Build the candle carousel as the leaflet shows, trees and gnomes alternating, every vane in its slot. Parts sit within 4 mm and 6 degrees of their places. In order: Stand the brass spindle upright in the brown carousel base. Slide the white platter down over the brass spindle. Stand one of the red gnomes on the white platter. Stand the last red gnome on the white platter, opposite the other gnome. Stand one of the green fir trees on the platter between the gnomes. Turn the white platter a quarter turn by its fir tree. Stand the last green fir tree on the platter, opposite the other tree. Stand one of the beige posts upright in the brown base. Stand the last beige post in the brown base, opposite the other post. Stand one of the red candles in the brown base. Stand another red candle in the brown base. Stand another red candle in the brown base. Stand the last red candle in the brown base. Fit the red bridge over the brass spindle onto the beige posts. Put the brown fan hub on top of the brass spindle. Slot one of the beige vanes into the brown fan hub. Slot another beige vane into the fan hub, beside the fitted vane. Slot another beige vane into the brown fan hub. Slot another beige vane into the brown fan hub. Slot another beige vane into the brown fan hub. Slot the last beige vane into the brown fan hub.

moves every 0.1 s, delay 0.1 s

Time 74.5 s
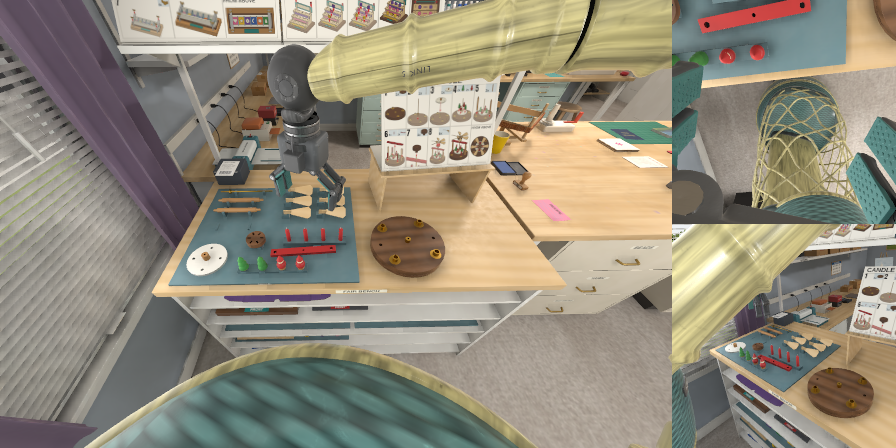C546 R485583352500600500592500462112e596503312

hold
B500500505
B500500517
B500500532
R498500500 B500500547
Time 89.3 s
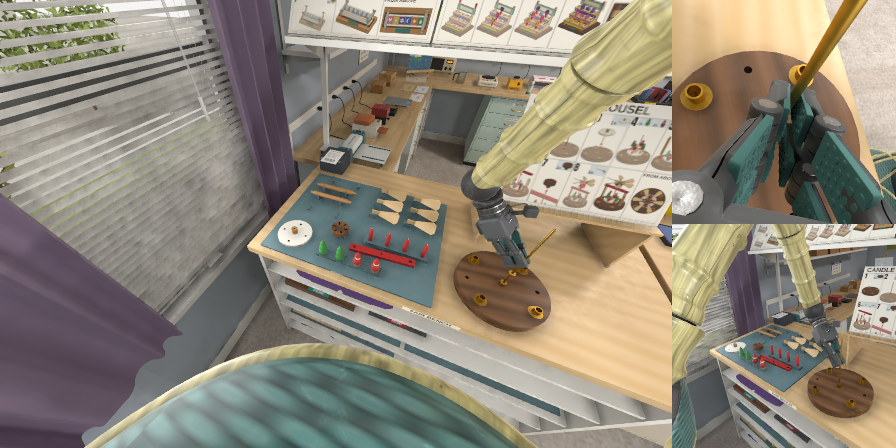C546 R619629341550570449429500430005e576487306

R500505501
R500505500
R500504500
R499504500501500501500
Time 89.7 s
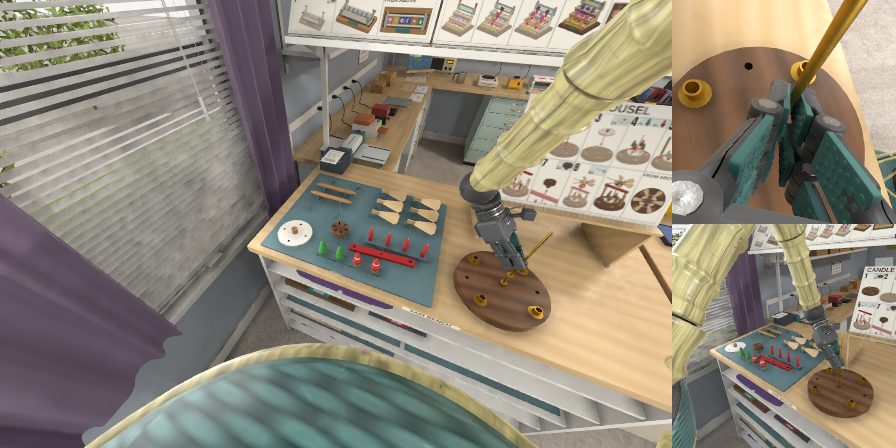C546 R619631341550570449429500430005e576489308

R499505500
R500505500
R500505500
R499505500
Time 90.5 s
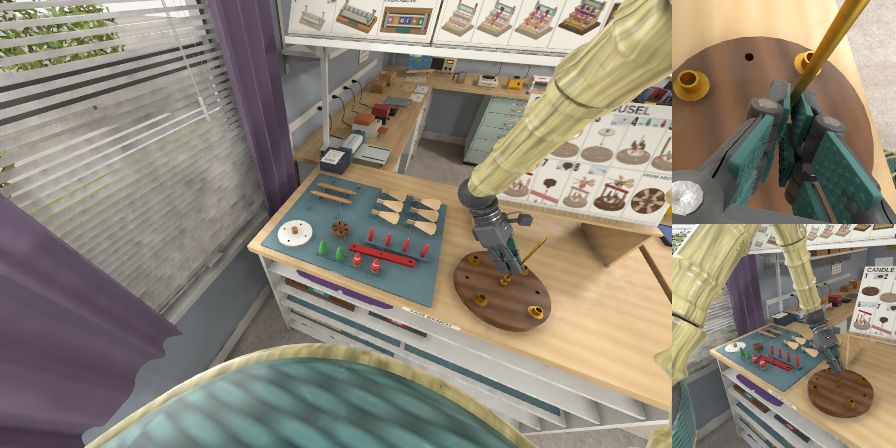C546 R619636341549571450429500430005e576491310

R499505500
R499504500e502503502
R499503500e503503502
R500502500e502502501
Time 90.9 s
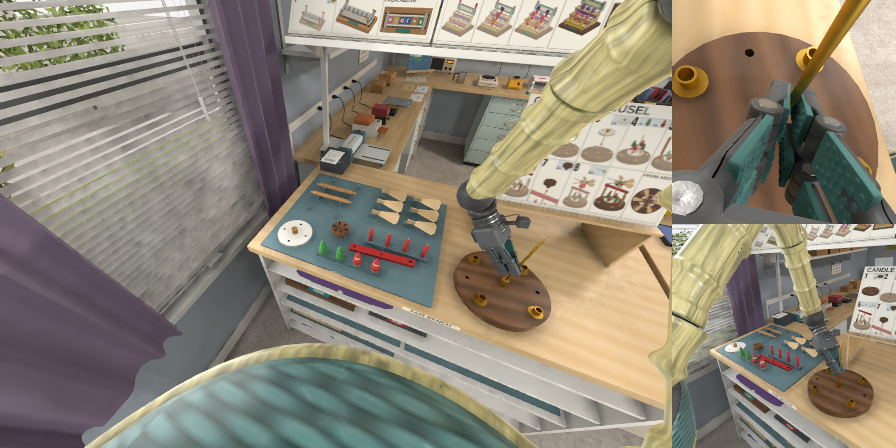C546 R619638341549571450429500430005e577493311

Re500501501
hold
hold
R500501500500500500524
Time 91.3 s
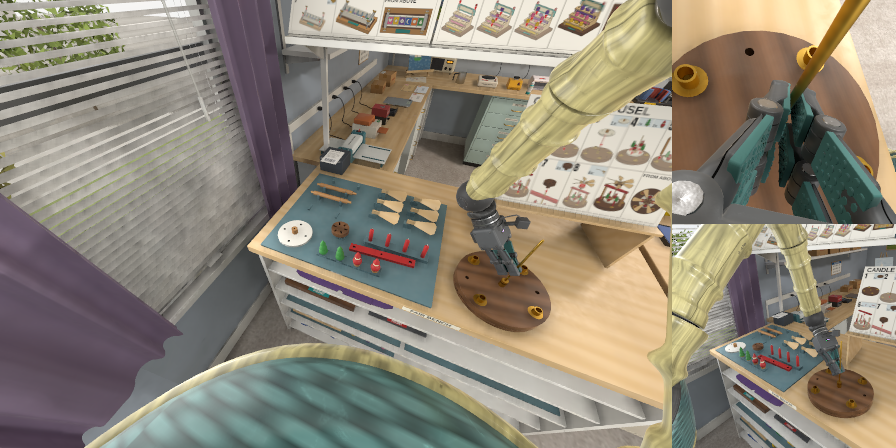C546 R619638341549571450429499430005e577493311

hold
hold
hold
R498498501
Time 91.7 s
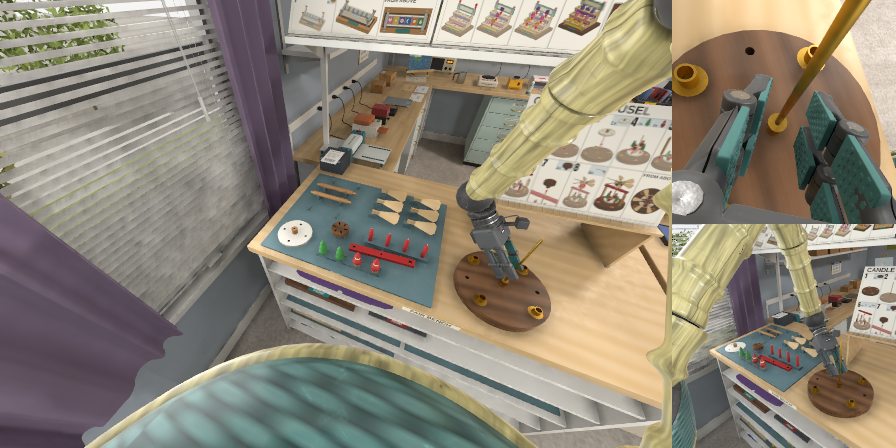C546 R619639341549571450429499430030e577493312

R491494508
R483489516e492498500
R478484521e490497499
R476480523501499500500e489494497
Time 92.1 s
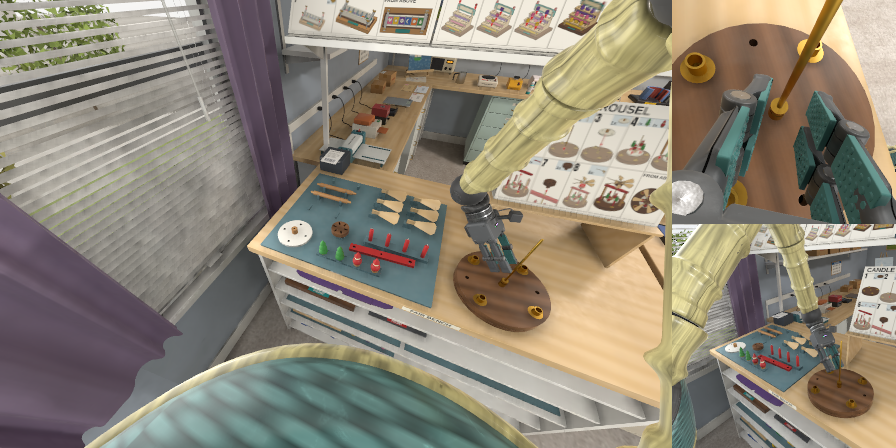C546 R614635346549571450429499430030e575493311

R474477523504496504500e494485489
R472476522508493509500e502478480
R467480521510491511500e507477477
R462486520510490512500e509481479
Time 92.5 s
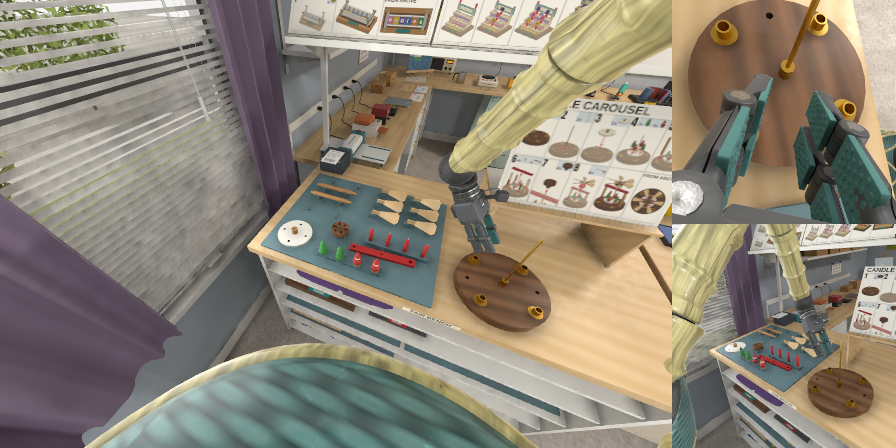C546 R602625356547579459434500425030e572487307

R458492519509489513500e510485482
R457496517509489514500e512489485
R456499515509490514500e515493488
R455502514508490515540e518497491
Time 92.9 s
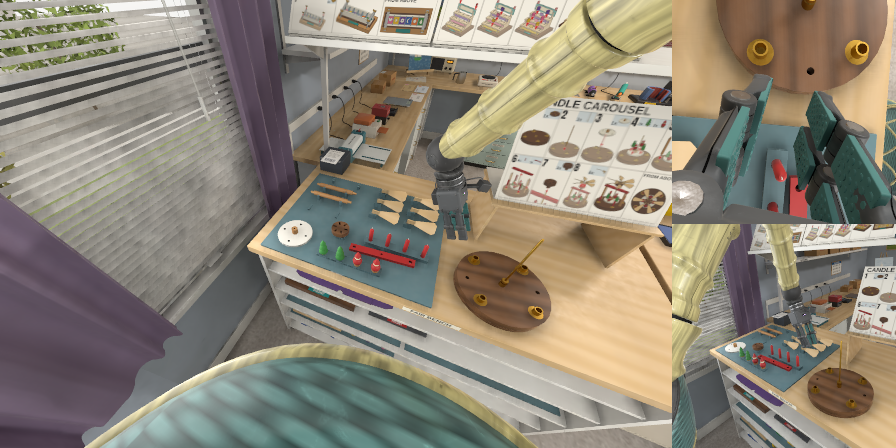C546 R584622364536591478447500415030e576480299

R455504513507490515500e520501494
R455505513507490515500e522504497
R455507512507490516500e524507500
R455507512506490516500e525511503
